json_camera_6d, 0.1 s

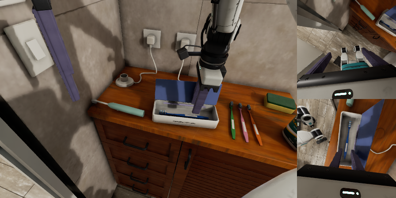R 166 23 540, -4 73 68, 15 -67 72, 36. L -174 8 204, 0 75 66, 89 -30 34, 128. Camera 445, 0 -75 -66
{"right": {"position": [0.166, 0.023, 0.540], "rotation": [-0.989, -0.125, 0.081, 0.145, -0.674, 0.724], "gripper": 0.036}, "left": {"position": [-0.174, 0.008, 0.204], "rotation": [-0.457, -0.590, 0.666, 0.890, -0.304, 0.341], "gripper": 0.128}}

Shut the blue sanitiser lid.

{"right": {"position": [0.182, 0.004, 0.521], "rotation": [-0.981, -0.193, -0.010, 0.133, -0.708, 0.693], "gripper": 0.036}, "left": {"position": [-0.174, 0.008, 0.203], "rotation": [-0.457, -0.591, 0.665, 0.890, -0.304, 0.341], "gripper": 0.128}}
